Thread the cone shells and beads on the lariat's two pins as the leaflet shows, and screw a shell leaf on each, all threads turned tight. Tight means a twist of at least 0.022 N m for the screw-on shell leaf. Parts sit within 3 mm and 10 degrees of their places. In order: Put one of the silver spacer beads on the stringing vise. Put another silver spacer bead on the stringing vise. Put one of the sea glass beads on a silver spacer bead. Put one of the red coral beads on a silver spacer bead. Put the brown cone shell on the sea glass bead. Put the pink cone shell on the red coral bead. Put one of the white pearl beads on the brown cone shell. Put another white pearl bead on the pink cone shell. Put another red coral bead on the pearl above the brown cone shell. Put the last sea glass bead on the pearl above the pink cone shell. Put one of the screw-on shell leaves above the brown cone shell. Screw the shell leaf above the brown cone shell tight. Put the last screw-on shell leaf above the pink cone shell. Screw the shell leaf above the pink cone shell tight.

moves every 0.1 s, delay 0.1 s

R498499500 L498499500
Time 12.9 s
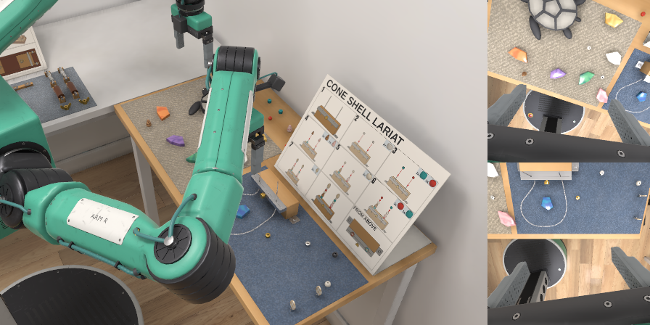C544 R495682447500600500565500424110e479645357 L468683543499600500566500425110e383640578

B502499494
B508498480
B516497464
B522495450
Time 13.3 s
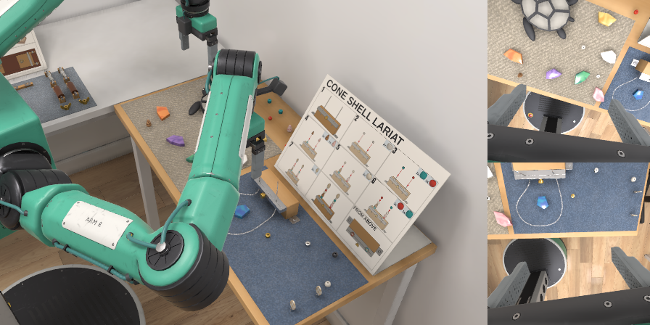C544 R497681442500600500562500421110e478645354 L473682539499600500562500422110e388640578

B525493442
B526493440
B523494446
B517496458
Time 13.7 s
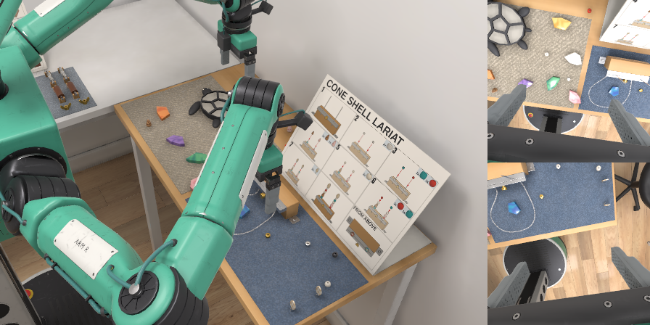C544 R505682421499600500547500412110e470645338 L498683520499600500548501412110e419640574

B510497474
hold
hold
hold
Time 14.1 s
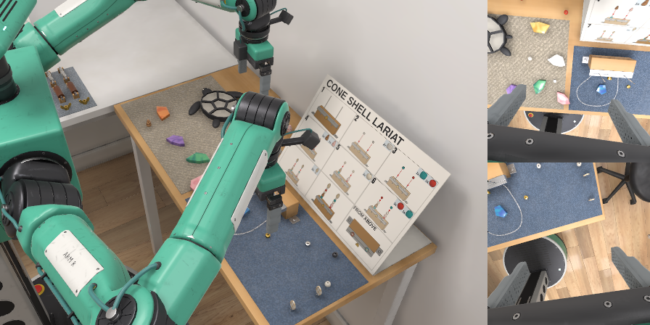C544 R505682412499600500541500409110e465645331 L505682512499600500542501409110e434640570

hold
hold
hold
hold
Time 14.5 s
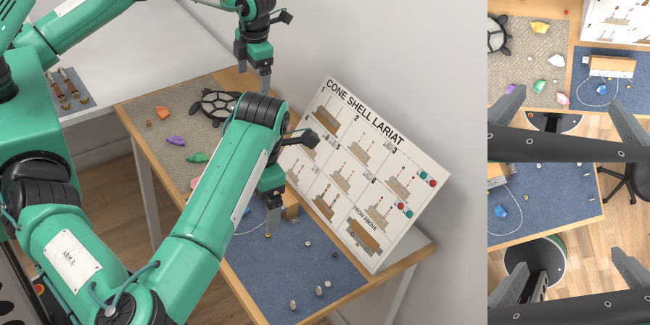C544 R505682412499600500541500409110e465645331 L505683512499600500542500409110e434640570

hold
R496503502500500500460 L493503500500500500460
R495508504500500500460 L487509499500501500460
R500516511500499500460 L480519499500503500460
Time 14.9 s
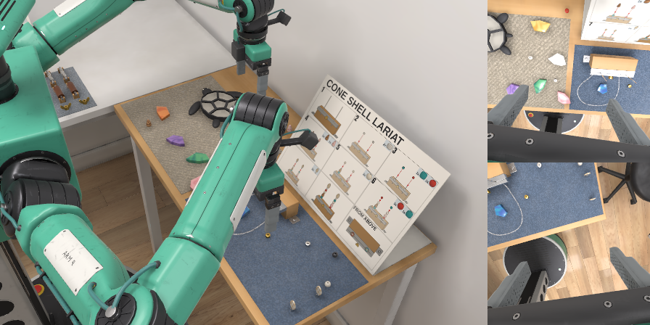C544 R505683413499600500541500409095e465645331 L504684512499600500542501409093e433640571

R509525519500498500460 L475528499500507500460
R517530524500498499466e521499519 L474534500500512500460
R522532526 L475537499500516500479
R524533525500499500500 L477538498500518500500
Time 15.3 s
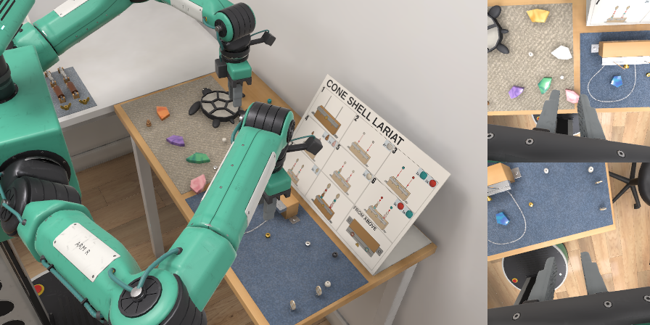C544 R510695421499600500543500410032e470645335 L493697511499600501528501404023e431645578

R525533524500498500500e525503526 L478539498499519500500
R525534524500498499500e525510525 L481540498499518500500
R525534523e523508526 L483541499500518500500
R525536521501498499500 L486542499500519500500
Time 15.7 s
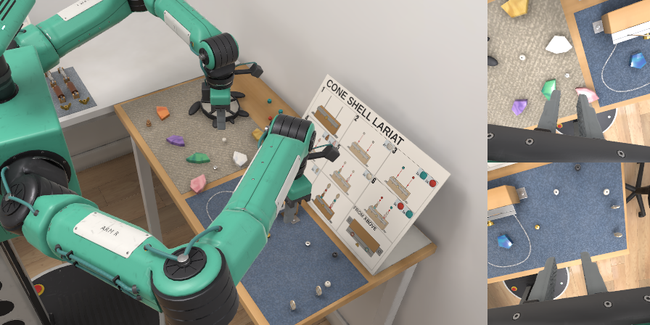C544 R522711432499600499546500411032e481646346 L485715510500600500500500400023e429655584

R524536520 L488542499500518499500e501522504
R523538518500498499500 L491543500500518499500e501521503
R521539516 L494541500500517500500
R517540513500499499500 L495537500500511500500
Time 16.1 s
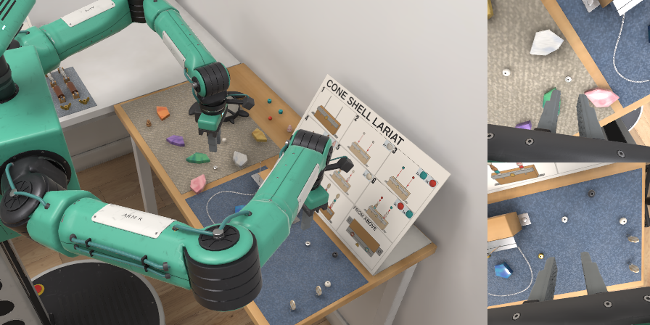C544 R532728440499600499548500412032e490649358 L480735510500600500472500404023e429665586

R513537510501499499500 L497530500
R508531506501499499500e510512516 L498520500
R504525503500499499500 L498511500
R501516502500499499500 L499504500
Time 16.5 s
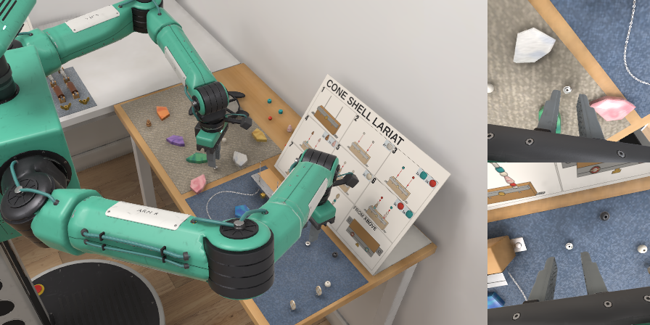C544 R538744444499600500549500413032e496656366 L480747510500600500466500406023e430672586

R500509501 L499501500
R499503500
R499500500
hold
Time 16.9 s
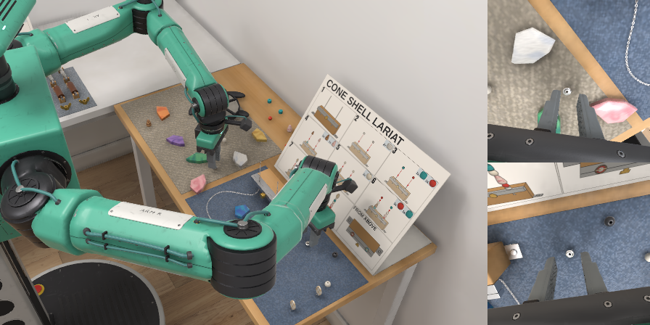C544 R538748444500600500550500413032e497658367 L480748510500600500466500406023e430673586

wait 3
R498498500 L498499501
R498497500 L498498501
hold
hold
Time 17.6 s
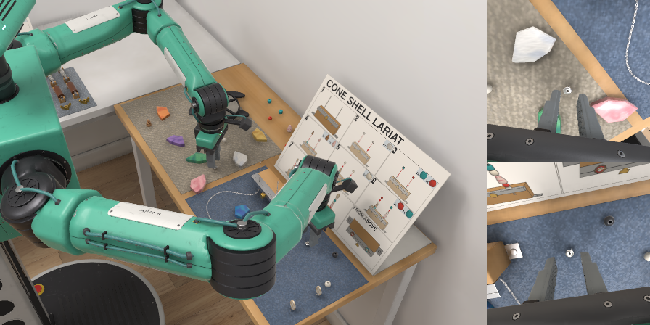C544 R538747444500600500550500413032e497658367 L480747510500600500466500406023e430673586

hold
L499500500
L500502501
L501503501
L501502501
L500502501
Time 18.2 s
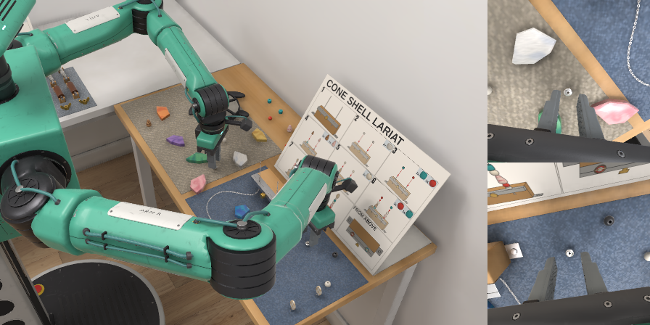C544 R538747444500600500550500413032e497658367 L480748510500600500466500406023e430674586

L499504501
L499504501
L499504501
L499504500
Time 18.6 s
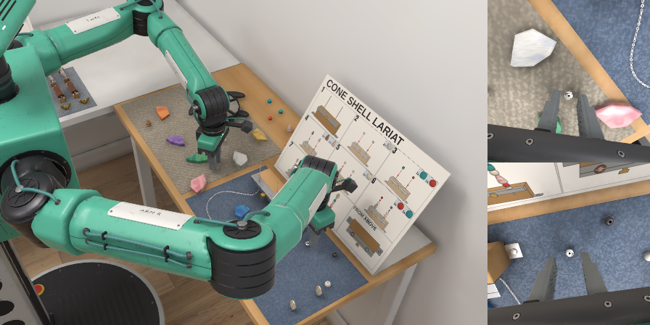C544 R538747444500600500550500413032e497658367 L480750510500600500466500406023e430675586

L499504500
L499504501
L499505501
L499505500
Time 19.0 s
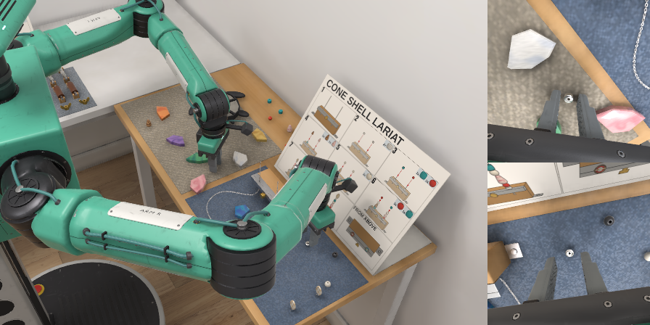C544 R538747444500600500550500413032e497658367 L480752510500600500466500406023e430676586

L499504500
L499504501
L499499500
hold
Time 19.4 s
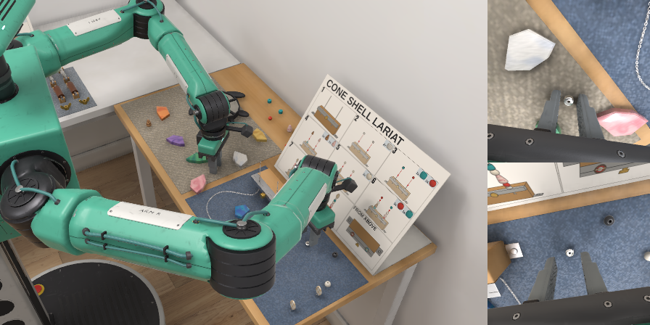C544 R538747444500600500550500413032e497658367 L480754510500600500466500406023e430677585

hold
hold
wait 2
L499499501500500500477
hold
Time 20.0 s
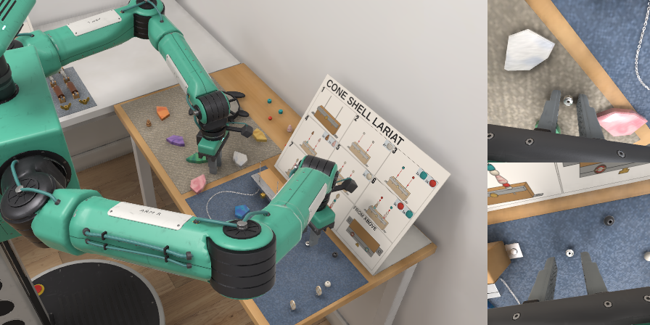C544 R538747444500600500550500413032e497658367 L480754510500600500466500406023e431677585

hold
hold
L499496500
L499490500
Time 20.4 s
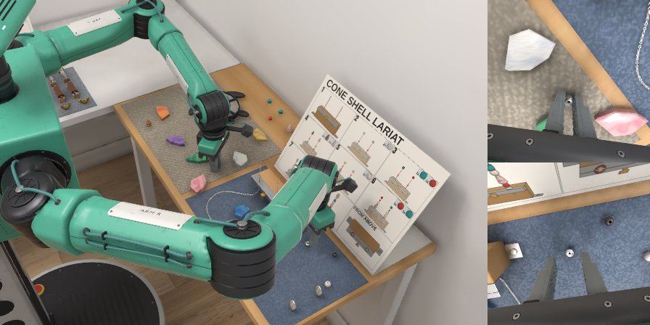C544 R538747444500600500550500413032e497658367 L480754510500600500466500406011e430677585

L500481499500498500500
L501472498500495500500
L504466496500490500500
L506467494500485500500
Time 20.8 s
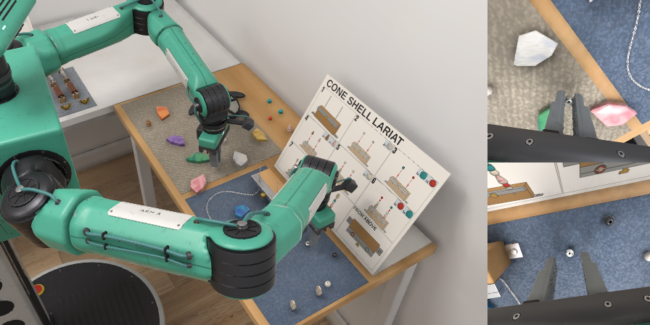C544 R538747444500600500550500413032e497658367 L481746510500600500470500405011e430673585

L509469492499483500500
L511471490499483500500
L514472487500482500500
L516475485500482500500
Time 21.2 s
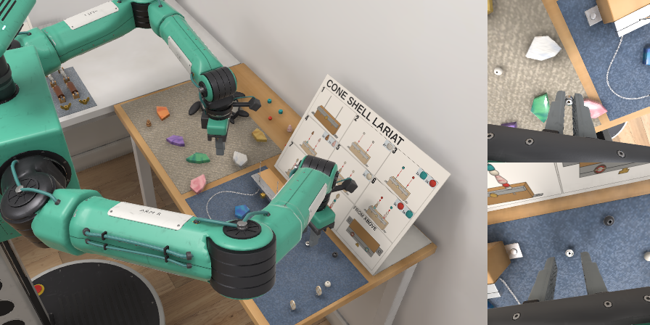C544 R538747444500600500550500413032e497658367 L486732506500600500494500400011e433666582

L518477484500482500500
L519480484500482500500
L520482483500483499500
L522484482500483499500e513490475
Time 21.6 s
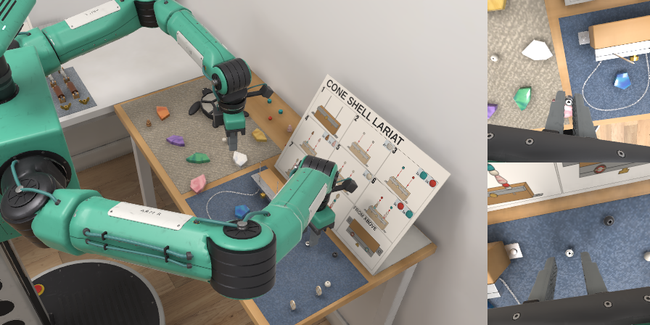C544 R538747444500600500550500413032e497658367 L494722499499600500522500403011e438661573

L522487481500483499500
L523491480500484499500
L521496482499489499500
L516502486
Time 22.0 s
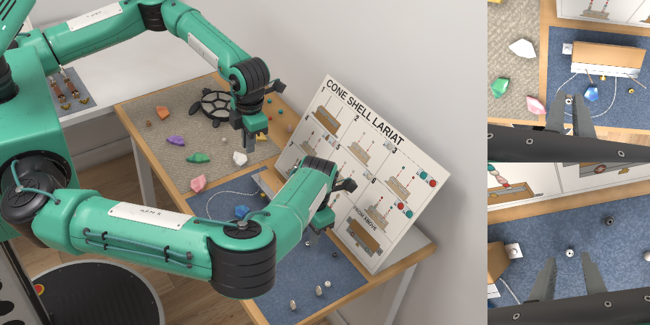C544 R538747444500600500550500413032e497658367 L504717490500600500547501412011e444657561

L510506491
L504506496500500500500
L500504499
hold
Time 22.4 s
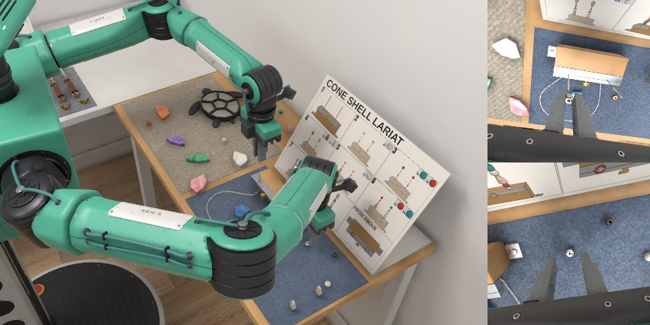C544 R538747444500600500550500413032e497657367 L510719486500600500550500414011e447659554

hold
hold
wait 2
L499500501
L499501501
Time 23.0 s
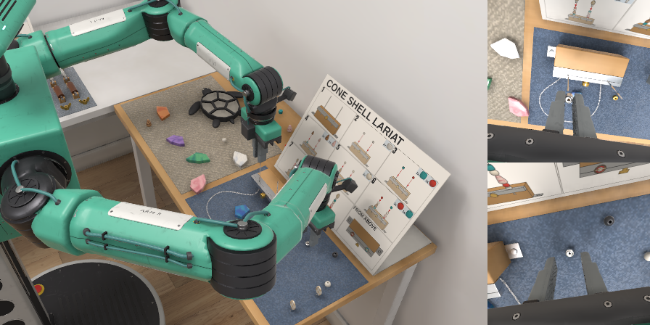C544 R538747444500600500550500413032e497657367 L510719486500600500550500413011e447659554

L499502502
L500503502
L500503502
L499503502
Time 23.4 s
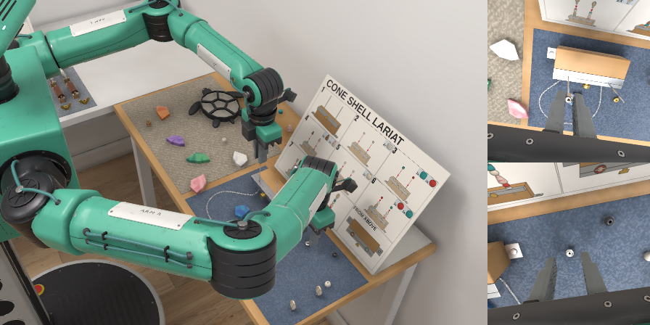C544 R538747444500600500550500413032e497658367 L510721486500600500550500413011e447660555

L499502502
L499502501
L499503501
L499503501
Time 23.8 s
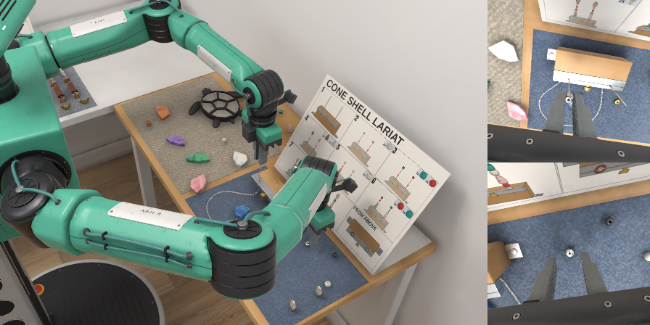C544 R538747444500600500550500413032e497658367 L510722486500600500550500413011e447661555

L499504501
L499504501
L499503501
hold
